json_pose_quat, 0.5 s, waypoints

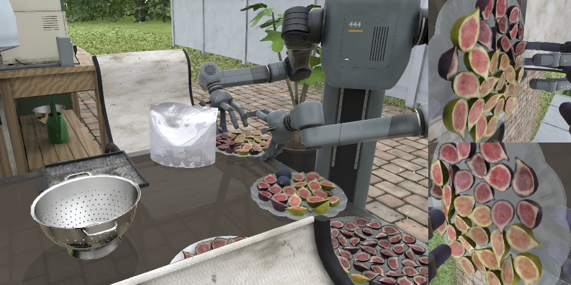R 132 -457 60, 42 49 -77, -49 -59 -64, 116, tips 22 -68 176, 22 67 176, -22 67 176, -22 -68 176. L 235 -336 88, -55 -66 -51, -34 -39 86, 144, tips 22 82 176, 22 -81 176, -22 -80 176, -22 82 176. Camera 1460 -146 547, -89 -26 -37, -28 96 0
{"right": {"position": [0.132, -0.457, 0.060], "rotation": [0.319, -0.884, 0.320, -0.123], "gripper": 0.116, "thumb": [0.022, -0.068, 0.176], "index": [0.022, 0.067, 0.176], "middle": [-0.022, 0.067, 0.176], "ring": [-0.022, -0.068, 0.176]}, "left": {"position": [0.235, -0.336, 0.088], "rotation": [0.465, 0.816, -0.300, -0.165], "gripper": 0.144, "thumb": [0.022, 0.082, 0.176], "index": [0.022, -0.081, 0.176], "middle": [-0.022, -0.080, 0.176], "ring": [-0.022, 0.082, 0.176]}}

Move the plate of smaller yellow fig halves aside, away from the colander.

{"right": {"position": [0.132, -0.458, 0.052], "rotation": [0.244, -0.908, 0.329, -0.091], "gripper": 0.113, "index": [0.022, 0.064, 0.177], "middle": [-0.022, 0.059, 0.178]}, "left": {"position": [0.231, -0.341, 0.082], "rotation": [0.391, 0.854, -0.311, -0.145], "gripper": 0.141, "index": [0.022, -0.079, 0.177], "middle": [-0.022, -0.070, 0.179]}}
